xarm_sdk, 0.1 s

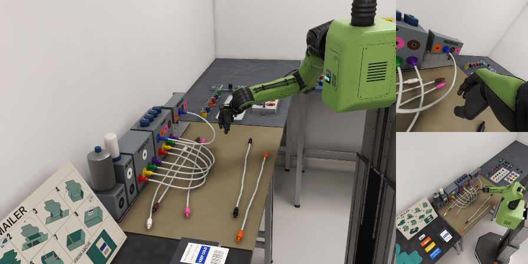R 349 -468 957, 13 -12 -98, 7 -99 13, 26, tips 15 26 124, 24 68 126, 6 68 125, -10 40 66. Base. Camera 690 1109 1720, -13 -89 -43, -98 17 -6
arm.set_servo_cartesian([349.2, -468.0, 956.8, 172.4, -6.8, 4.8])
arm.set_gripper_position(231)
arm.move_thumb(15.5, 26.4, 124.4)
arm.move_index(24.1, 67.6, 125.6)
arm.move_middle(6.2, 67.6, 125.1)
arm.move_ring(-9.7, 40.2, 66.2)
base.move(0.0, 0.0, 0.0)

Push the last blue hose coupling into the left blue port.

arm.set_servo_cartesian([406.5, -468.1, 963.7, 177.6, -11.7, -7.0])
arm.move_thumb(15.1, 25.8, 124.1)
arm.move_middle(6.1, 67.9, 125.1)
arm.move_ring(-9.8, 40.2, 66.3)
